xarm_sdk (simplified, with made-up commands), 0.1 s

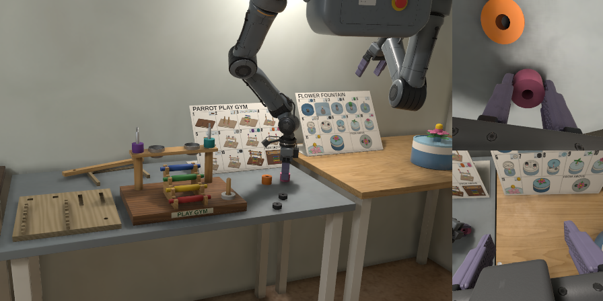R 408 -257 435, 47 17 -87, 34 -94 0, 94. L 356 80 29, 1 0 -100, 94 -34 1, 38. Base. Camera -1279 653 615, 94 -19 -28, -19 -98 3
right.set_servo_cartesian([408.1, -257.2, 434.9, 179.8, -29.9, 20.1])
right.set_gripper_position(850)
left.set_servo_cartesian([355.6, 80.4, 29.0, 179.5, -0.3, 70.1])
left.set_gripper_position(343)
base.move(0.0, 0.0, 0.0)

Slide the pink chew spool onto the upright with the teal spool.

right.set_servo_cartesian([408.5, -256.7, 434.9, 179.8, -30.0, 20.1])
left.set_servo_cartesian([353.3, 96.6, 56.9, 179.5, -0.3, 70.1])
left.set_gripper_position(253)
base.move(0.0, 0.1, 0.0)
